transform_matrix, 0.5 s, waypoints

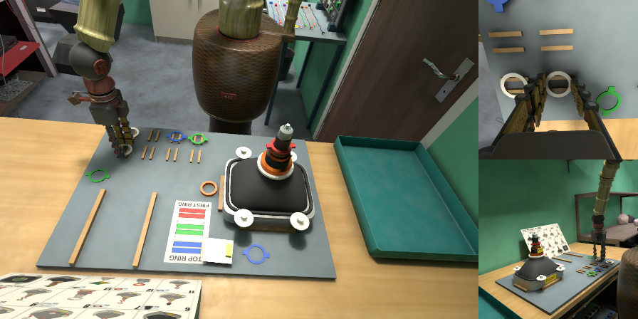R 541 -278 805, -1 1 -100, 99 13 -1, 42. Base. Camera 1040 96 1400, -66 -1 -75, -13 99 10
matrix: -0.129 0.992 -0.007 0.541 0.992 0.129 0.008 -0.278 0.009 -0.006 -1.000 0.805; gripper: 0.042
base: 0.000 0.000 0.000

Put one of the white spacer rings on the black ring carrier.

matrix: -0.128 0.992 -0.005 0.563 0.992 0.128 0.008 -0.149 0.009 -0.004 -1.000 0.932; gripper: 0.034
